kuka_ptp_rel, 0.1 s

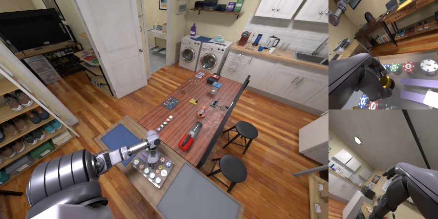R joints -52 32 129 -120 -32 141, 317 -250 429, 88 0 -47, 47 0 88, 96, tips 15 -12 123, 26 105 124, 5 106 125, -16 106 122, -40 102 103. L joints -11 26 97 59 -102 -114, 252 340 119, 0 0 -100, 49 87 0, 38, tips 16 -19 125, 23 -72 126, 5 -72 126, -12 -41 58, -27 -39 52. Torso joints 787. Base. Head 59 48. Camera 200 68 998, 34 57 -75, 86 -51 0

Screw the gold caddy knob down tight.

L: PTP_REL {A1 -2.15, A2 2.03, A3 1.23, A4 3.14, A5 5.58, A6 5.84}
L: GRIP(44.5)
L: SET_thumb({thumb_x -0.2, thumb_y -1.3, thumb_z 0.1})
L: SET_ring({ring_x 0.1, ring_y 0.5, ring_z 1.6})
L: SET_little({little_x 0.1, little_y 0.4, little_z 1.5})
